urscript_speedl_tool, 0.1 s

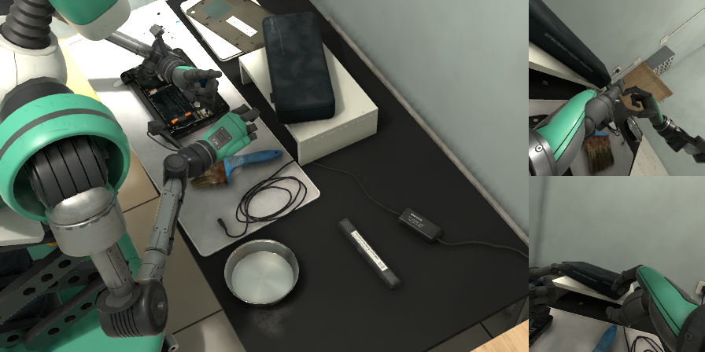R -126 1266 1110, 27 67 69, 73 -61 30, 32, tips 15 23 125, 24 70 125, 6 70 125, -10 40 66, -21 39 59. L -217 1282 1180, 7 -3 -100, -100 2 -7, 0, tips 67 -94 80, 23 -42 60, 6 -41 60, -12 -35 47, -29 -43 56. Camera 1412, -5 79 61, 100 6 0

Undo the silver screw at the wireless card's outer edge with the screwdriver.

speedl(in_tool([0.001, -0.001, 0.000, 0.00, 0.00, 0.00]), a=5) # right
rq_move(171) # right
set_thumb([0.000, 0.000, 0.000]) # right
set_index([0.000, 0.000, 0.000]) # right
set_middle([0.000, 0.000, 0.000]) # right
set_ring([0.000, 0.000, 0.000]) # right
set_little([0.000, 0.000, 0.000]) # right
speedl(in_tool([-0.006, -0.049, 0.007, 0.77, -0.03, 0.06]), a=5) # left
rq_move(255) # left
set_thumb([0.000, 0.000, 0.000]) # left
set_index([0.000, 0.000, 0.000]) # left
set_middle([0.000, 0.000, 0.000]) # left
set_ring([0.000, 0.000, 0.000]) # left
set_little([0.000, 0.000, 0.000]) # left
